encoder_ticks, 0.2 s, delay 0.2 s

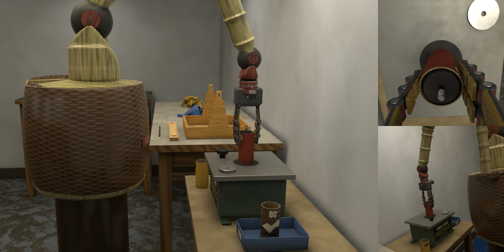R joints -22 26 41 91 0 22 -84, 511 201 260, 0 0 -100, -96 -28 0, 53. Torso joints 425. Base. Camera 596 -1128 574, -21 96 -20, 98 22 0
1793,2343,2513,3082,2052,2299,1093,53,425,0,0,2048

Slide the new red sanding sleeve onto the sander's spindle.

1793,2343,2512,3082,2050,2301,1093,71,425,0,0,2048
